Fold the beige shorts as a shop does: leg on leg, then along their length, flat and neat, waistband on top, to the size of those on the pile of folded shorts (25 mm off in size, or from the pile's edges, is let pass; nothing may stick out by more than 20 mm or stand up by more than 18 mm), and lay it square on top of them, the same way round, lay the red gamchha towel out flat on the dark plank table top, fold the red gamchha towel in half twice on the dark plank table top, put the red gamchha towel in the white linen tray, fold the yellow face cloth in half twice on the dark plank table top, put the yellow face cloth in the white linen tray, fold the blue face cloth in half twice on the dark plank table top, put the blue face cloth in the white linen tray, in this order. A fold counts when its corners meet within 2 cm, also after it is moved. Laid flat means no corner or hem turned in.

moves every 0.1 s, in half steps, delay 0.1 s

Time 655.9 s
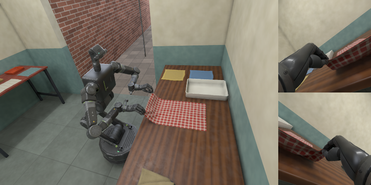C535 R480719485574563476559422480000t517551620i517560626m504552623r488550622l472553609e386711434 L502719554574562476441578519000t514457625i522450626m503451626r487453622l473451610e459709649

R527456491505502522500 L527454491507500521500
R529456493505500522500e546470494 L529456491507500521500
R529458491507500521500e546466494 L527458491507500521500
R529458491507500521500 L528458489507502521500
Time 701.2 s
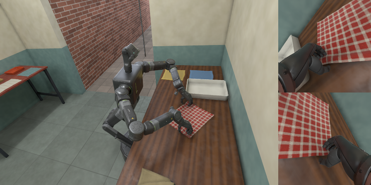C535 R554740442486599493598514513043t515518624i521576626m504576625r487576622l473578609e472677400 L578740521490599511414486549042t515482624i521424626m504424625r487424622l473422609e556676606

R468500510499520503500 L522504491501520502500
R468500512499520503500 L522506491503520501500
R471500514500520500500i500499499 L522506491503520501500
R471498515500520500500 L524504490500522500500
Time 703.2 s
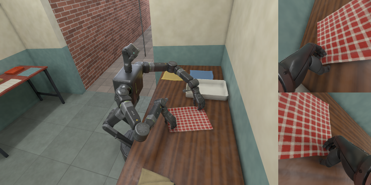C535 R531740464485599504583515446043t515518624i521576626m504576625r487576622l473578609e478687405 L600740508500599514466487593042t515482624i521424626m504424625r487424622l473422609e558677593

R488500535499520503500 L514504485502520499500
R488500535499520503500i500499499 L514504485502520499500
R490498535500518500500 L512504486500520500500
R493498530500516500500i499500500 L510504486500518500500
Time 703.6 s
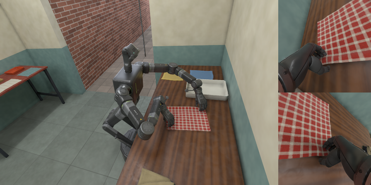C535 R528740470485599505575515435042t515518624i522575625m504576625r487576622l473578609e485691411 L603740505502599514479486597042t515482624i521425626m504424625r487424622l473422609e559678587

R495498523500512500500 L507504489502514499500i501495500
R495500516500510500500i500501501 L504504492502510499500
R497500509 L501504496
Li500495500
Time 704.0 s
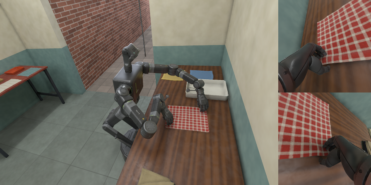C535 R528740475486599507569515429043t515518624i521576625m504576625r487576622l473578609e489695415 L605741502504599514488487598042t515482624i521425625m504424625r487424622l473422609e559679583

hold
hold
R498484501e510480497 L498486501
R498468501e517460495 L498470501
R500460500e517454493 L499460503i500498500
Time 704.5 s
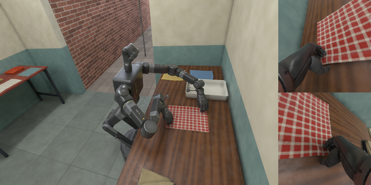C535 R527740475486599507569515429043t515518624i521576626m504576625r487576622l473578609e490694416 L605740502503599514488486598043t515482624i521422625m504424625r487424622l473422609e559679582

R500466500500496500500e511462494 L497462503i500503500
R503476501500490500500e506466492 L492470507500496500500i500504500
R504482501500484500500e503466491 L486478509500494500500
R508486499500478500500e500460487 L483484514500492500500
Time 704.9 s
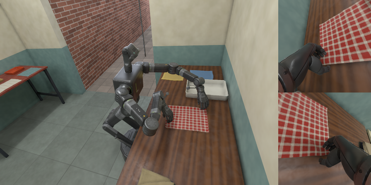C535 R528733475486599506571515431043t515518624i521576626m504576625r487576622l473578609e493686414 L604733503503599514487486598043t515482624i521423625m504424625r487424622l473422609e559675584

R510488499500474500500e497456484 L478486516501490502500
R513490500500470500500e493462483 L474486517501488502500
R515490500500466500500 L471488520500488500500
R516492499500464500500 L467490521500486500500
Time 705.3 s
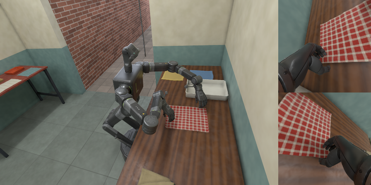C535 R530731475485599504581515444043t515518624i521576626m504576625r487576622l473578609e493678412 L600731505502599515481486597042t515482624i521424625m504424625r487424622l473422609e559673590

R516494499500464500500 L466492524500484500500
R518494498499466498500 L466494524500484500500
R518496496499468498500 L466494524502484499500
R518496498500470500500e484500488 L465494522503482501500
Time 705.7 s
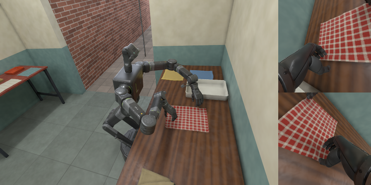C535 R534730474484599500593515465043t515518624i521576626m504576625r487576622l473578609e489676409 L594730510501599515471486595042t515482624i521424625m504424625r487424622l473422609e558672597

R518498498502474499500 L462496520501482502500
R518498498502478499500 L462498520500482500500
R518498498499482498500 L462498519500482500500
R519498500499486498500 L464498518500480500500e495492523
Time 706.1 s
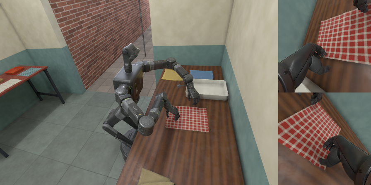C535 R538730473485599497597515483043t515518624i521576626m504576625r487576622l473578609e487675407 L587729514499599515460485590042t515482624i521424625m504424625r487424622l473422609e557671603

R521500500500486500500 L462500520500478500500e493492525
R523500499500486500500 L461502521500476500500e494496521
R523500499500486500500 L456504520500474500500
R523500501500488500500 L454504519500472500500
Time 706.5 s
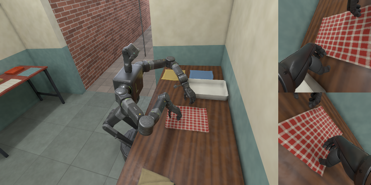C535 R542730473485599495599515493043t515518624i521576626m504576625r487576622l473578609e487675407 L580729518497599515447486583042t515482624i521424625m504424625r487424622l473422609e556670608

R525500500500490500500 L452504520501470502500
R527502500500492500500 L450506522501470502500
R527504500500492500500 L452506522500470500500
R521502500 L459506517500474500500
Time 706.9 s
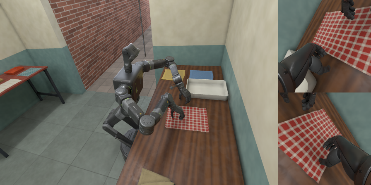C535 R547731473485599494599515500043t515518624i521576626m504576625r487576622l473578609e488675408 L571731521493599514431485571042t515482624i521424625m504424625r487424622l473422609e555671611

R515502500501496497500 L470504512500480500500
R508500499 L483502507
hold
L498498501
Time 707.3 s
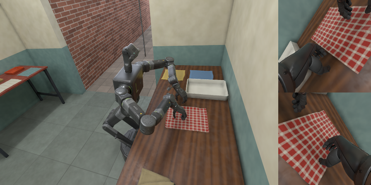C535 R551732473486599494599514504043t515518624i521576626m504576625r487576622l473578609e489675408 L565732524492599512422486561042t515482624i521424625m504424625r487424622l473422609e554673612

hold
hold
B496498500
B486490500
B474481500
